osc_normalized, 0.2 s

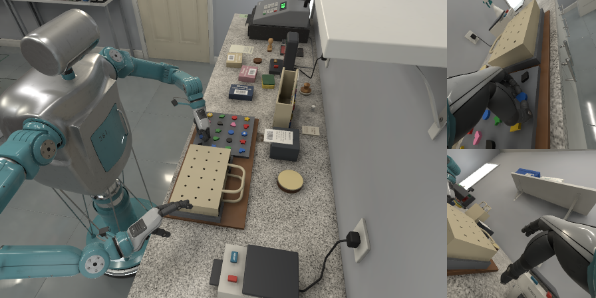R 490 -316 154, 58 52 -63, 45 45 77, 96, tips 15 -12 123, 21 106 124, 4 106 125. L 454 155 20, 0 0 -100, -61 79 0, 9, tips 17 -29 106, 18 -62 107, 6 -43 73. Base. Camera 688 -697 859, -12 69 -72, 99 17 0

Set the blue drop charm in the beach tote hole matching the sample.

[0.000, 0.000, 0.000, 0.000, 0.000, 0.000, -1.00, 0.000, 0.000, 0.000, 0.000, 0.000, 0.000, 0.000, 0.000, 0.000, -0.001, 0.000, 0.075, 0.000, 0.000, 0.000, 0.89, 0.006, -0.014, 0.002, 0.007, 0.016, 0.003, 0.000, 0.000, -0.007, 0.000, 0.000, 0.000]
